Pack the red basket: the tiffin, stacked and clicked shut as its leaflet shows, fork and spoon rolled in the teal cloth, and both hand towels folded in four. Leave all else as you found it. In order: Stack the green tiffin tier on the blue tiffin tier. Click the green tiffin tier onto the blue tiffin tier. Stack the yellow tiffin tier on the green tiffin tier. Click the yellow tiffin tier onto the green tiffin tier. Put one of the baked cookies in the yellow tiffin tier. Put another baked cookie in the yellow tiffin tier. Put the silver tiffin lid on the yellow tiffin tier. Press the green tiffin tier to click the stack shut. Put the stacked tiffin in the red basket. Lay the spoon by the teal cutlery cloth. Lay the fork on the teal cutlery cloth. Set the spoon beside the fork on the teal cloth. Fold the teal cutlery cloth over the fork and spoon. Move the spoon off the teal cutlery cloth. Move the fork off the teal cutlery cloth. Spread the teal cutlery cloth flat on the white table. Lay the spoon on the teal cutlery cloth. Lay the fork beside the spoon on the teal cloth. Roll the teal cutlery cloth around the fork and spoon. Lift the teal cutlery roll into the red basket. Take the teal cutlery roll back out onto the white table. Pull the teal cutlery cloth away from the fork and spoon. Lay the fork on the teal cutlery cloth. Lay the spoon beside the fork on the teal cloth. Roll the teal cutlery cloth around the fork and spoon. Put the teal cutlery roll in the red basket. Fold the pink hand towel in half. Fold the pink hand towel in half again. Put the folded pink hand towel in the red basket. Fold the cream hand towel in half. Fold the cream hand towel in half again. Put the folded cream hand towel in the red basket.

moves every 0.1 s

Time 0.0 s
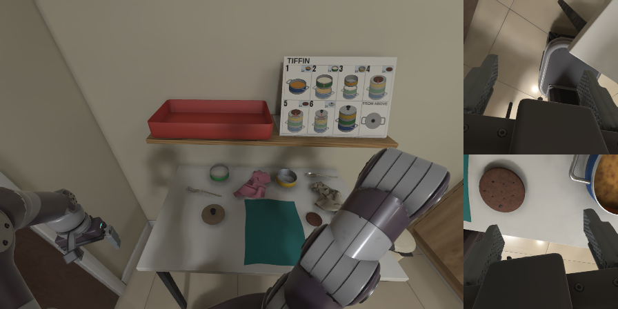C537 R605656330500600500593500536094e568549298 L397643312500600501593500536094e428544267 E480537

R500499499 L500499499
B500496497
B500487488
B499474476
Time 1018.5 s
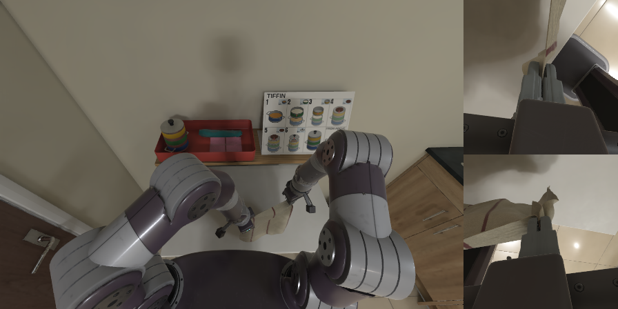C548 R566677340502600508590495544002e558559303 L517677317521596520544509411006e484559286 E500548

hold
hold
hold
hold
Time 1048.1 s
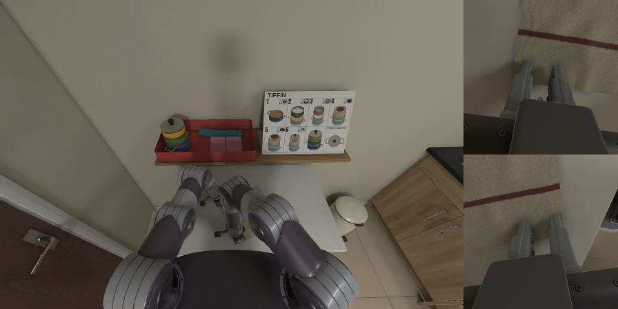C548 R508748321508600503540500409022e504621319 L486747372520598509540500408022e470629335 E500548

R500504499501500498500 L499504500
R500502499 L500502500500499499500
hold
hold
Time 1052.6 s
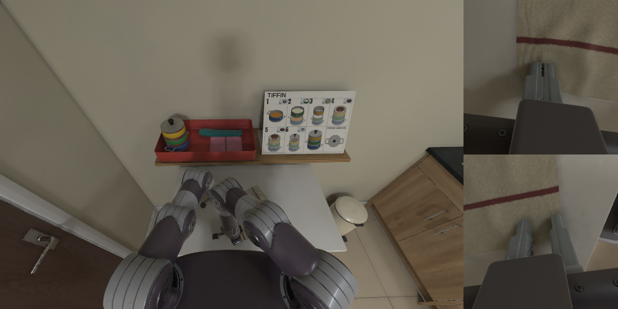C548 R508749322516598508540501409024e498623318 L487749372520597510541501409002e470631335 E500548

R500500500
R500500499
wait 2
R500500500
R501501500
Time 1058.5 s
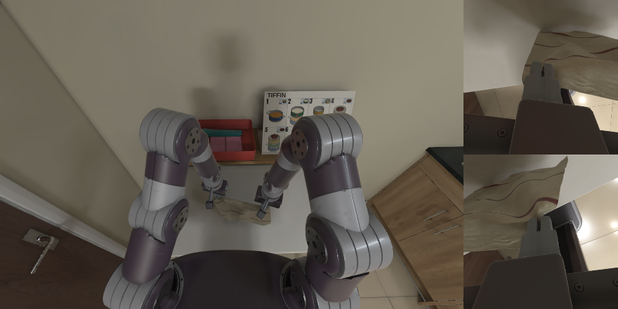C548 R535673331498600508596504471002e541550304 L487673346506598517596499471002e474553310 E500548

R497483501497485498500 L491483476493486500500
R496484501497485499500 L492485475493485501500
R496488501497486499500 L493488475493485501500
R496492501497486498500 L494492475493486501500
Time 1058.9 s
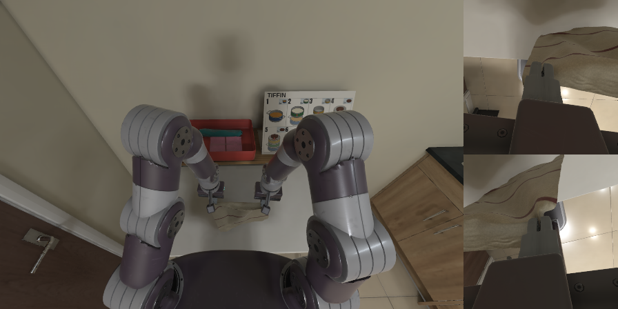C548 R534666332499600503600501495002e541547300 L483666334503600507600498495002e472547303 E500548

R496496499497486498500 L494496475493486501500
R495499499497485499500 L494499474493486503500
R494501499496486499500 L495501475494486504500
R493503498496486499500 L496503475494486504500
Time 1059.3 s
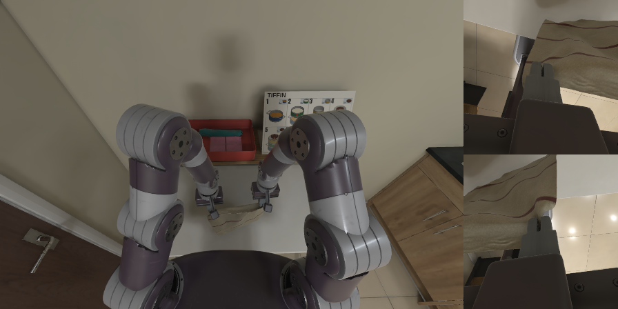C548 R532666332501600499599500513002e539547301 L481666326499600499599501513001e472545301 E500548

R494504498497488500500 L497504477494488503500
R495505498498490500500 L498504481495491502500e504502502
R496503499499494500500 L499503488497494501500e502502502
Le501501501
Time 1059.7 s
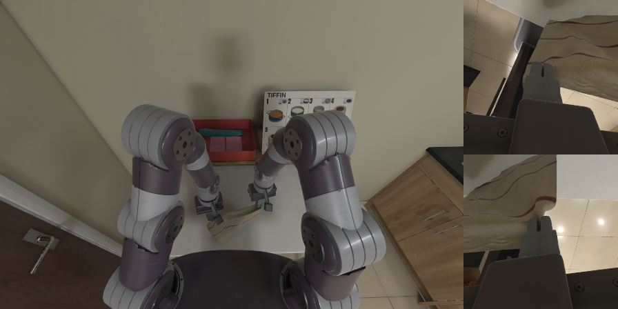C548 R530668332501600496596500527002e538549303 L481668318496600492596506527001e473546301 E500548

Le501501501
Le500500500
hold
hold
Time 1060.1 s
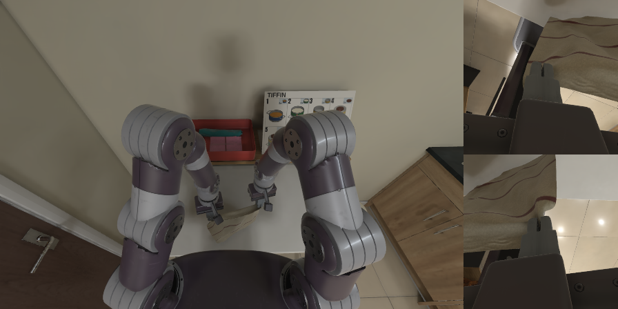C548 R530668332501600496596500527002e538549303 L481668318496600492596506527001e473546301 E500548

hold
hold
hold
hold
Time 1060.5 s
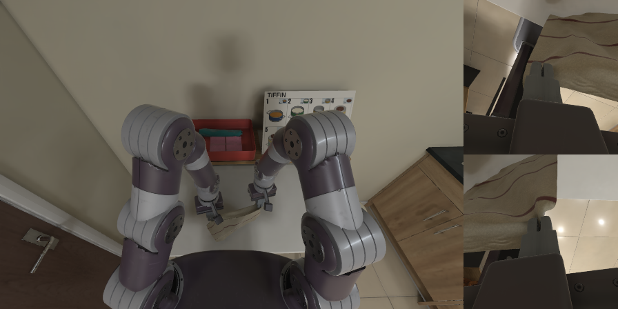C548 R530668332501600496596500527002e538549303 L481668318496600492596506527001e473546301 E500548

hold
hold
hold
hold
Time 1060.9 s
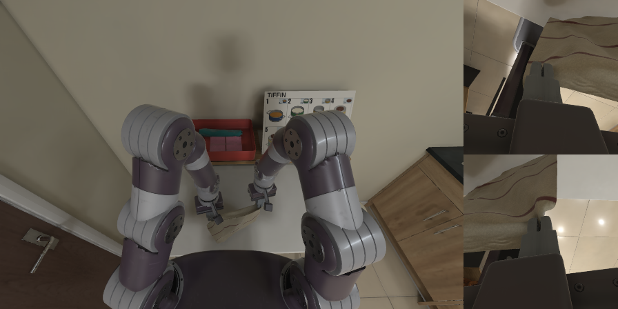C548 R530668332501600496596500527002e538549303 L481668318496600492596506527001e473546301 E500548

hold
hold
hold
hold
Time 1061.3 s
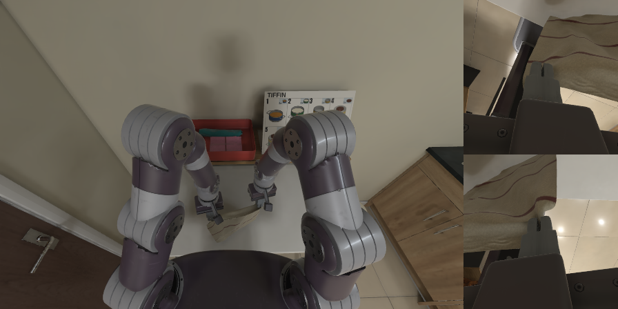C548 R530668332501600496596500527002e538549303 L481668318496600492596506527001e473546301 E500548

hold
hold
hold
hold
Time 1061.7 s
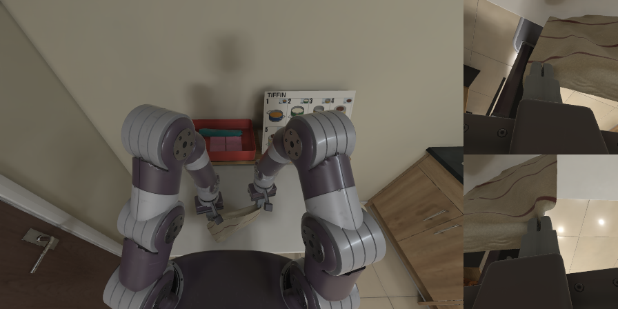C548 R530668332501600496596500527002e538549303 L481668318496600492596506527001e473546301 E500548

hold
hold
R500503499 L500502498
R500507499 L500506499
R500513500501499500500 L501511500501499500500
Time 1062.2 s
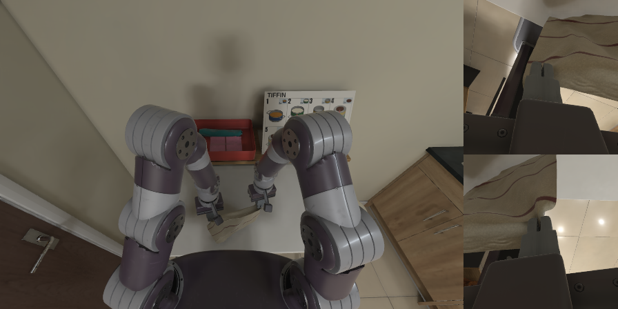C548 R530670332501600496596500527002e537550305 L481670318496600492596506527001e474547302 E500548

R499517503502499501500 L500515502502499499500
R497519509503500501500 L498518508503499498500
R495519516505500501500 L495519516503500498500
R493517522506500501500 L493517522504500499500
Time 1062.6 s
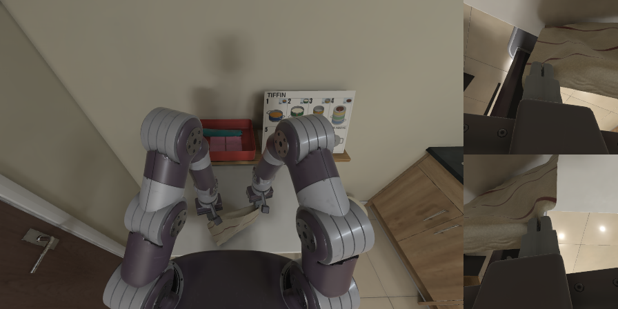C548 R528678337500600500596500527002e536556311 L480678323498600495596503528001e475552309 E500548

R493514526506500502500 L492515525504500499500
R492511528506500502500 L492512528504500498500
R492510530506499502500 L491511530505500498500
R491511530506499501500 L491512529505500499500
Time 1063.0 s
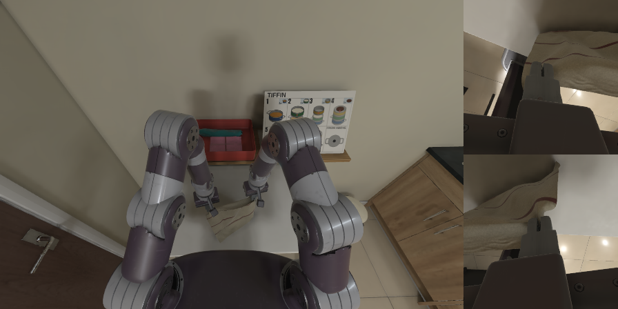C548 R525684349498600508596500528002e534562316 L476683335501600501596499528001e471558316 E500548

R492513528506500501500 L492513527505500499500
R492515526506500502500 L493515526504500499500
R493517524507500502500 L493517524504500499500
R494518522507500502500 L493518522504500500500
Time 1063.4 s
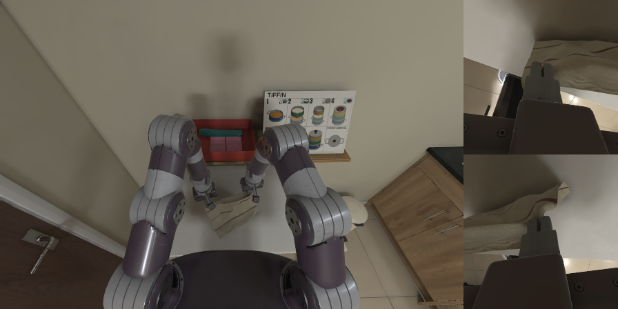C548 R522690359496599515596500528002e533570322 L473689345502600506596497527001e468565323 E500548

R494518521506500501500 L494519520505500500500
R495519519505500501500 L494520519505500500500
R495520517 L494520517
R496521516503500501500 L495521516503500500500
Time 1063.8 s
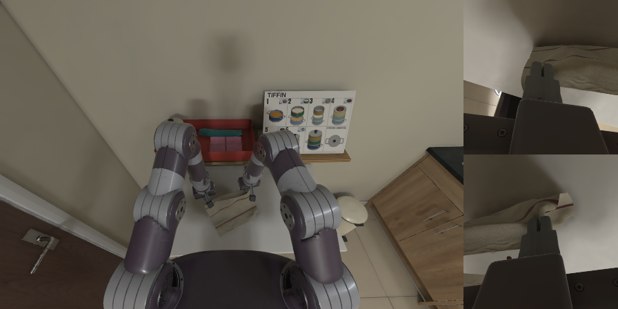C548 R519699368494598521596500527002e531579327 L470699355502599511596495527001e467574329 E500548

R496522515503500501500 L496522516503500499500
R496523514503500501500 L496523515504500500500
R496523512503500501500 L496522512503500500500
R497519509503499501500 L497519509503499500500
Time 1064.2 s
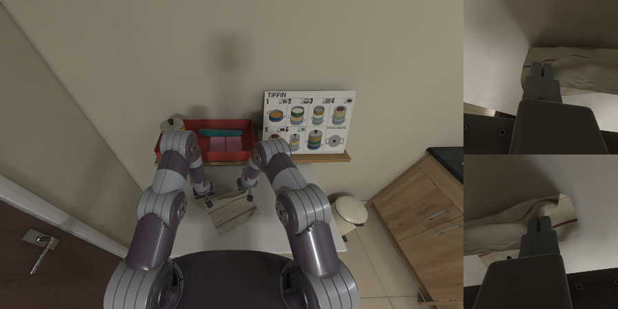C548 R518710374493597525596500527002e530590330 L469709360502599515596494527001e465584333 E500548

R498514506 L498514506
R499506502 L499507502
R500502499501500500500
Re501501500 L500498499501500500500e498504488
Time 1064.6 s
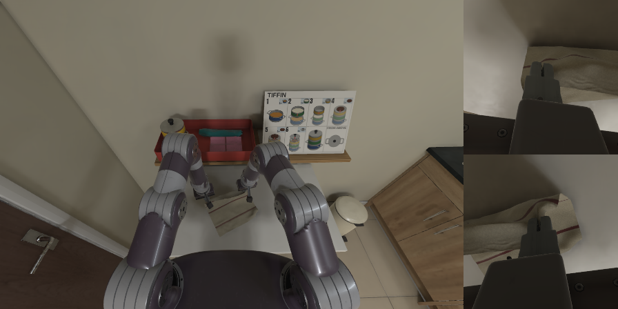C548 R517712376492596526596500528002e530594332 L468712362502599517596493528001e465588335 E500548

Re500500500 Le498504488
L500499499e501501499
Le501502500
Le502501500
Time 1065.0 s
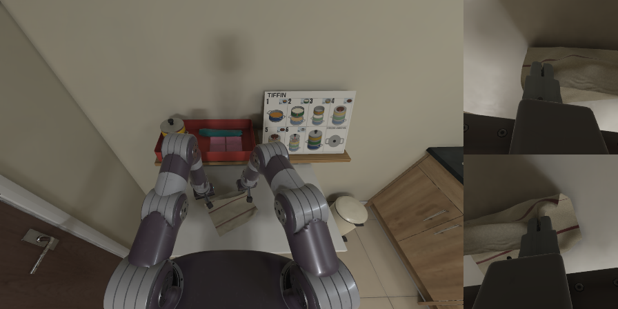C548 R517713376493596526596500528002e530594332 L468712362502599517596493527001e465589334 E500548

Le502500500
Le501501500
R500498499 Le502500500
Le501500500
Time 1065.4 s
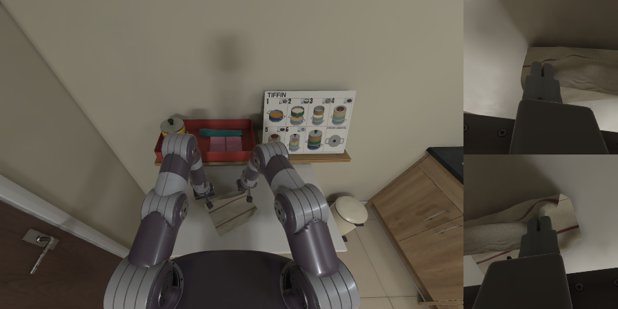C548 R517712376493596526596500528002e530594332 L468712362502599517596493527001e465588334 E500548

R500499499 Le501500500
Le500500500
Le501501500
hold
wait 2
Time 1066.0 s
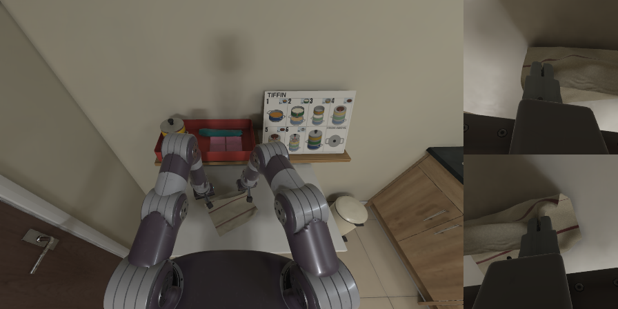C548 R517712376493596526596500528002e530594332 L468712362502599517596493527001e465588334 E500548

R501494495499500500500 L501494495499501500500
R502488490498501499500 L502488491
R503481484496501499500 L504481486498501500500
R504478480495501499500 L505478482497501500500
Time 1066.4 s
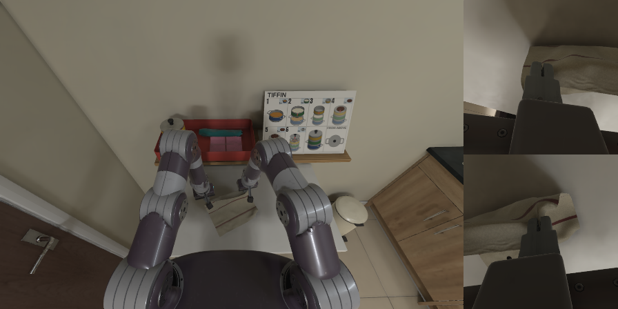C548 R518707371494597523596500527002e530589330 L469706358502599515596494526001e465584333 E500548

R505476479495501499500 L506476480496501500500
R505476479495501499500 L505476479496501501500
R505476478495501499500 L505476480496502501500
R505476477494501499500 L505476480496502500500
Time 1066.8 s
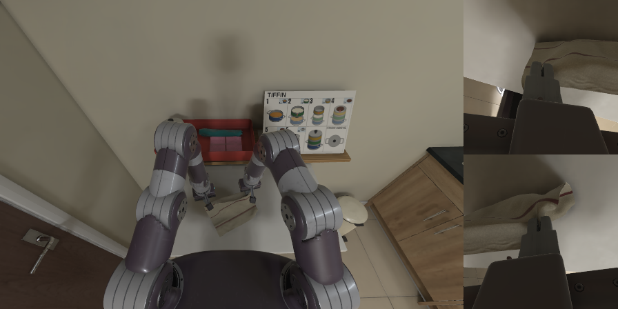C548 R520697363495599516597500525002e531578326 L471696350502600510597496524001e467574328 E500548

R505476477494501498500 L506476480496501500500
R505477477495502498500 L506477480496501501500
R505476476495502499500 L505476480496502501500
R506474476494502499500 L505474480496502501500
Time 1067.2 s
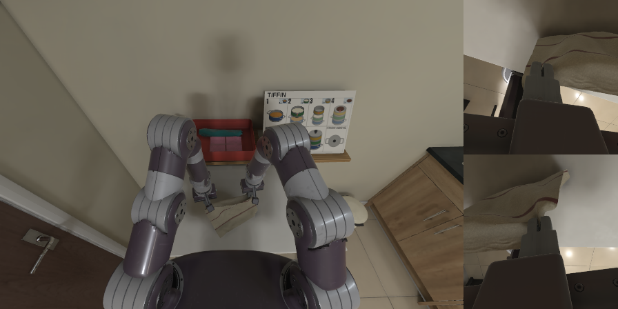C548 R523687353497600509597500522002e532568320 L474686342501600504597498522001e469564321 E500548

R506473476494502498500 L505473480495502501500
R506474476494502498500 L505474480495502502500
R506476475494502498500 L505476479495502502500
R506478475494502499500 L504478479495503501500
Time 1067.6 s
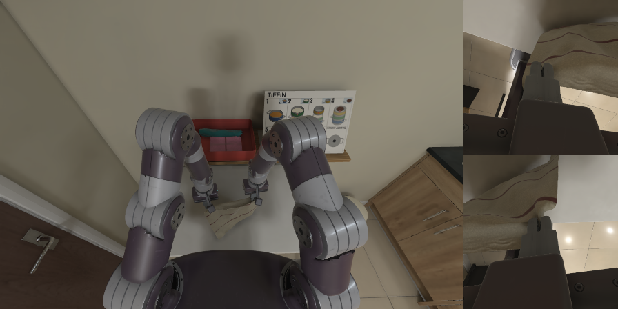C548 R525677343500600501598500520002e534559313 L476676333499600498598502519001e470555313 E500548

R505483474494502499500 L505483478495503501500
R505488473493503498500 L505488477495502501500
R506492471493503497500 L505492476495503502500
R506495470493503497500 L504495476494503503500
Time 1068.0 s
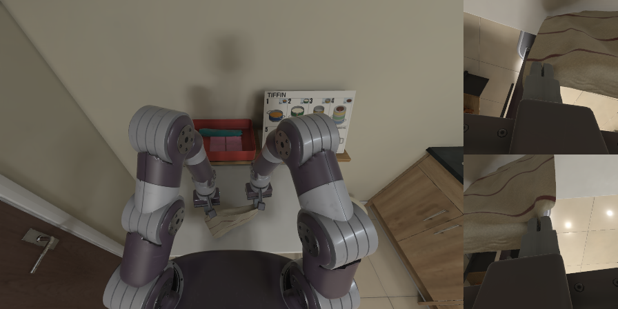C548 R528672332503600492599498516002e535553308 L478672324496600491599505515001e472550307 E500548

R505497467493504497500 L504497474493504504500
R505498466493504497500 L504497474493504503500
R504498471494503498500 L504498477494503502500
R503498479495502499500 L503499483496502502500
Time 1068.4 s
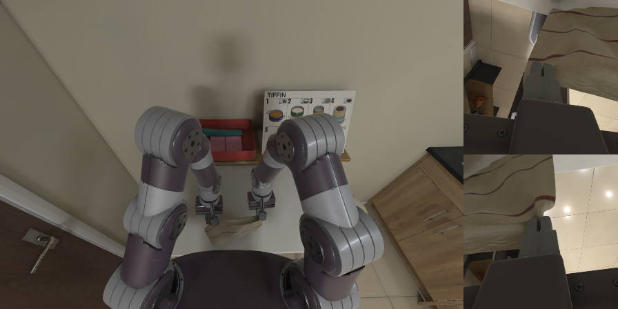C548 R530672320506598483599496511002e535551305 L480671315492598483599510510001e475549305 E500548

R501499489 L501499491
L500499497499500500500
hold
R500499499
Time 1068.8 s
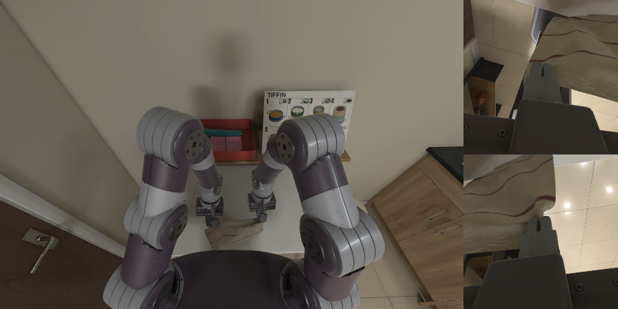C548 R530672319506598482599496511002e535551304 L480671313491598481599511509001e476549305 E500548

hold
hold
hold
hold
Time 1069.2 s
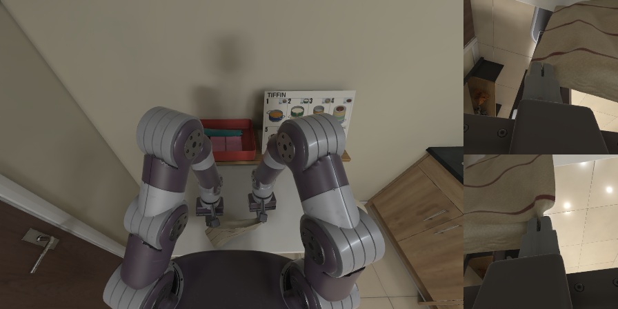C548 R530672319506598482599496511002e535551304 L480671313491598481599511509001e476549305 E500548

hold
hold
hold
hold
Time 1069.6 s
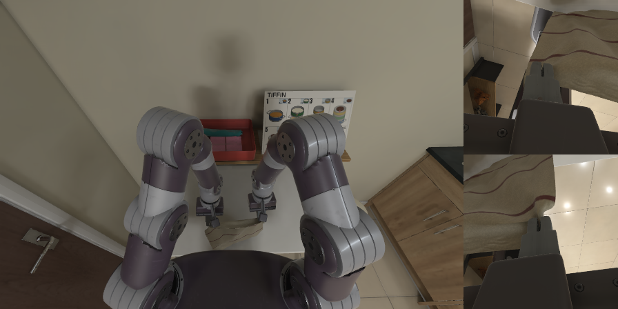C548 R530672319506598482599496511002e535551304 L480671313491598481599511509001e476549305 E500548

hold
hold
hold
hold
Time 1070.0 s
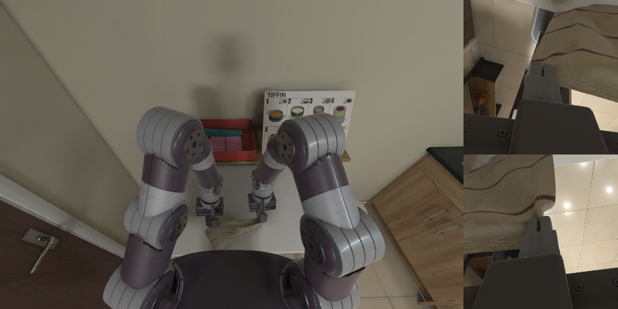C548 R530672319506598482599496511002e535551304 L480671313491598481599511509001e476549305 E500548

hold
hold
hold
hold
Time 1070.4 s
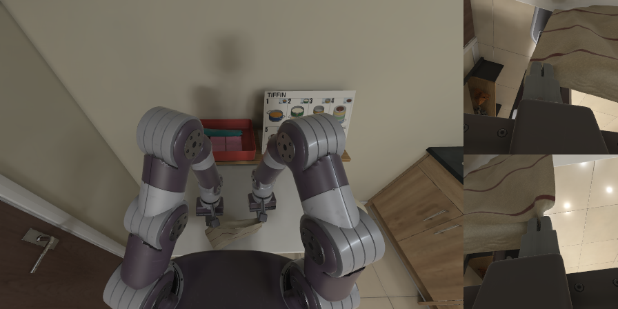C548 R530672319506598482599496511002e535551304 L480671313491598481599511509001e476549305 E500548

hold
hold
hold
hold
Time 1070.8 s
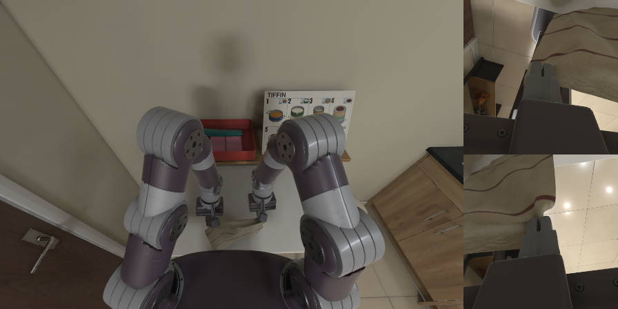C548 R530672319506598482599496511002e535551304 L480671313491598481599511509001e476549305 E500548

hold
hold
hold
hold
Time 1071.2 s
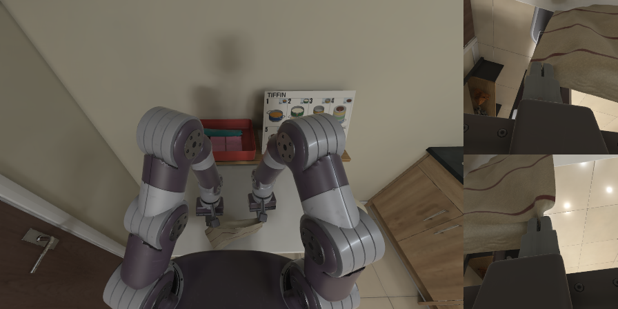C548 R530672319506598482599496511002e535551304 L480671313491598481599511509001e476549305 E500548

hold
hold
hold
hold
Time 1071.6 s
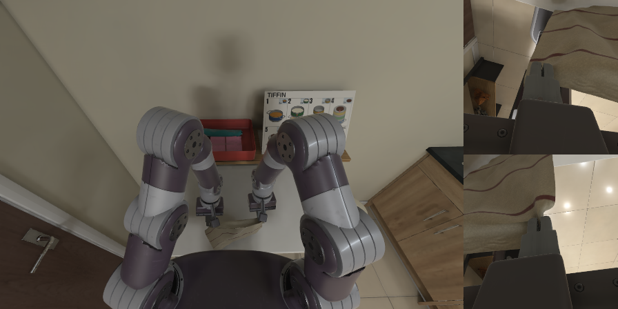C548 R530672319506598482599496511002e535551304 L480671313491598481599511509001e476549305 E500548

hold
hold
hold
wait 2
R500505499 L500503499
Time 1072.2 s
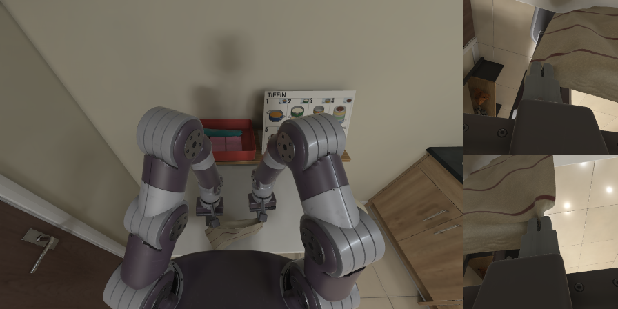C548 R530672319506598482599496511002e535551304 L480671313491598481599511509001e476549305 E500548

R500511499501501500500 L500507499
R500517500 L500511501501501500500
R500520502502501500500 L500512504501501499500
R500518504503500500500 L500510506502500499500
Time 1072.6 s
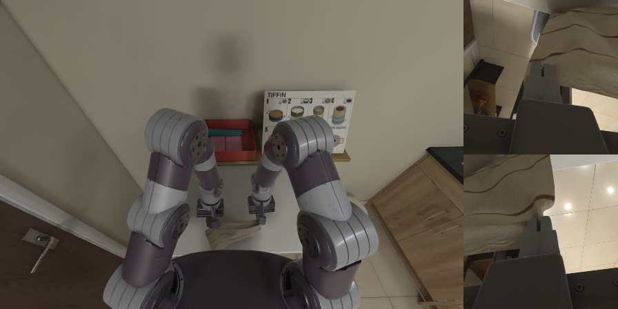C548 R530677319506598482599496510002e534556309 L480674314491598482599511508001e478552308 E500548

R499514508504499501500 L499507508503499499500
R498510514504498502500 L499505511504498498500
R498508520505498502500 L498504514504497498500
R498506524506497502500 L498504516504496498500
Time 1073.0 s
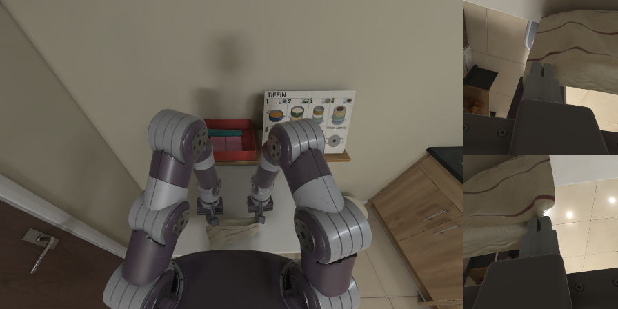C548 R530684325504599488599497511002e533560313 L479678320494599486599508511001e476554311 E500548

R497504524506496502500 L498503516504496498500
R496502523506496502500 L497503516504496499500
R496502522506496501500 L497503516504497499500
R496502522506496501500 L497502515504496499500
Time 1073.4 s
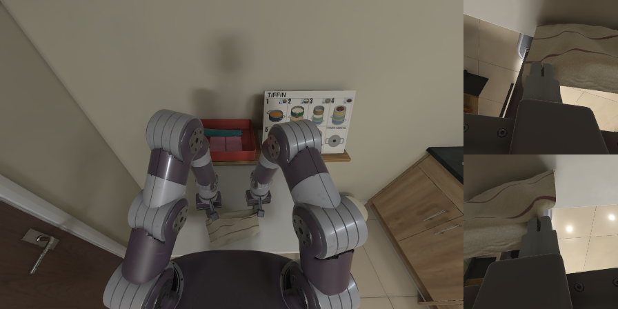C548 R528685335502600496599499517002e534562315 L478680327496600491598505517001e474556313 E500548

R496501522505496502500 L497501515504496498500
R497500518505497502500 L498501512504497499500
R498499513504498501500 L498501509503498499500
R499499506
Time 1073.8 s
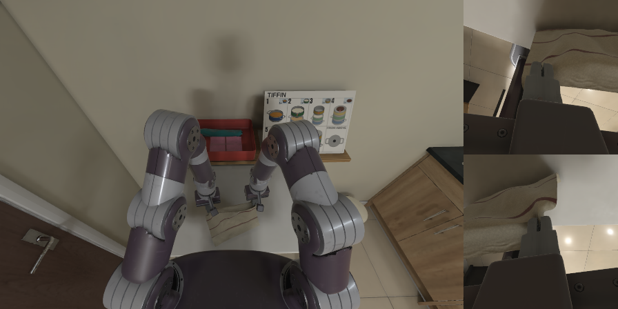C548 R527686343500600503598500521002e534564316 L477680332499600496598502522001e472557315 E500548

R499499501501499500500
hold
hold
hold
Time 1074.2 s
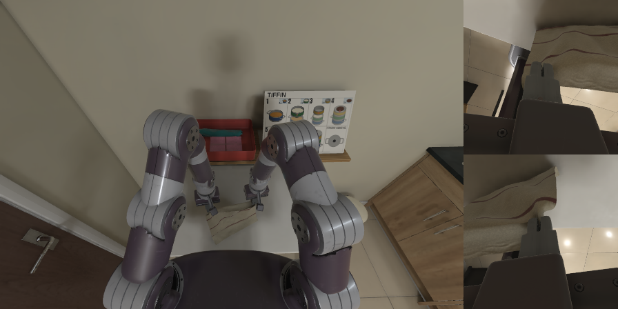C548 R527686344499600504598500522002e534564317 L477680332499600496598502522001e472557315 E500548

hold
L500499500
hold
hold
